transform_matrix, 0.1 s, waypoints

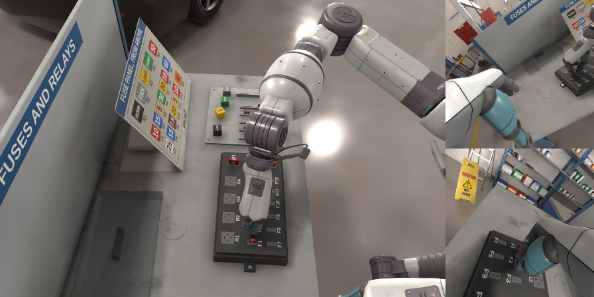R 665 -32 60, 2 3 -100, 26 97 3, 0, tips 21 50 152, 25 69 154, 9 56 78. L 499 248 288, 0 0 -100, -100 0 0, 119, tips 22 14 152, 30 -130 154, 6 -130 154. Camera 740 411 905, 1 -63 -77, -100 -4 1
right matrix: -0.966 0.259 0.017 0.665 0.260 0.965 0.028 -0.032 -0.009 0.032 -0.999 0.060; gripper: 0.000; thumb: 0.021 0.050 0.152; index: 0.025 0.069 0.154; middle: 0.009 0.056 0.078
left matrix: 0.000 -1.000 0.002 0.499 -1.000 0.000 0.000 0.248 0.000 -0.002 -1.000 0.288; gripper: 0.119; thumb: 0.022 0.014 0.152; index: 0.030 -0.130 0.154; middle: 0.006 -0.130 0.154

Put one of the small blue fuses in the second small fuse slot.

right matrix: -0.966 0.259 0.015 0.665 0.260 0.965 0.026 -0.034 -0.008 0.029 -1.000 0.058; thumb: 0.025 0.076 0.141; index: 0.029 0.044 0.143
left matrix: 0.001 -1.000 0.001 0.502 -1.000 -0.001 0.000 0.248 0.000 -0.001 -1.000 0.288
